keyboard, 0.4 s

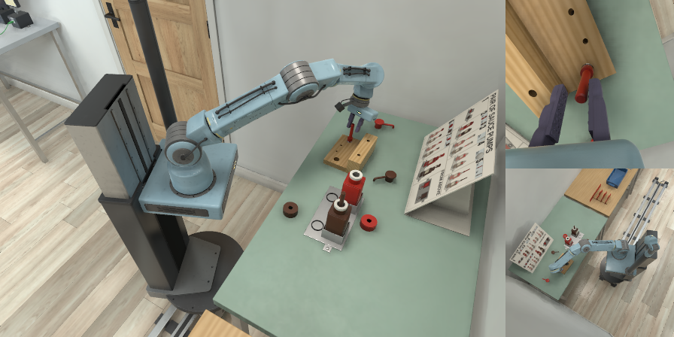R 335 828 1018, -19 97 -17, -66 0 75, 27. Base. Camera 925, -3 72 70, 100 4 0

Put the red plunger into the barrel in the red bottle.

> d1 f1 s1 x20
